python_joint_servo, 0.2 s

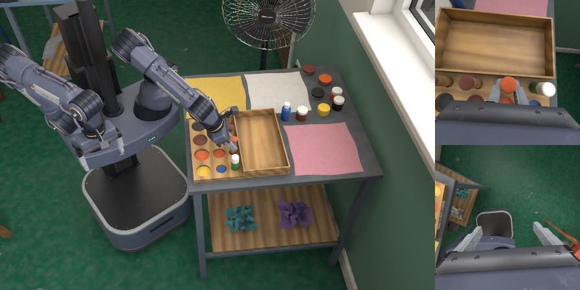R joints -11 7 7 91 -20 88 20, 396 -205 216, 0 0 -100, 0 -100 0, 110. L joints -64 54 -76 104 9 41 55, 497 232 62, 26 42 -87, 85 -52 0, 23. Torso joints 382. Base. Camera 1276 -413 1238, -52 39 -76, 60 80 -1
right.servo_j([-0.186, 0.123, 0.126, 1.596, -0.348, 1.537, 0.343])
right.gripper.move(0.110)
left.servo_j([-1.115, 0.944, -1.324, 1.811, 0.165, 0.710, 0.955])
left.gripper.move(0.023)
torso.move(0.382)
base.move(0.000, 0.000, 0.000)

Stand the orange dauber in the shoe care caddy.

left.servo_j([-1.111, 0.946, -1.317, 1.820, 0.167, 0.696, 0.953])
left.gripper.move(0.018)
